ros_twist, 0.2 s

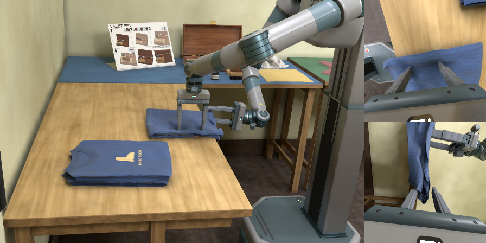R 501 -97 21, 100 0 9, -9 0 100, 45. L 612 87 23, 0 0 -100, 100 0 0, 90. Base. Camera 920 1708 710, -15 -92 -37, -99 14 5

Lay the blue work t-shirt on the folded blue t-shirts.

right_twist: {linear: {x: 0.004, y: 0.000, z: -0.018}, angular: {x: 0.02, y: 0.10, z: 0.00}}
right_gripper: {position: 0.030}
left_twist: {linear: {x: 0.000, y: 0.000, z: 0.000}, angular: {x: 0.00, y: 0.00, z: 0.00}}
left_gripper: {position: 0.090}
cmd_vel: {linear: {x: 0.000, y: 0.000}, angular: {z: 0.00}}
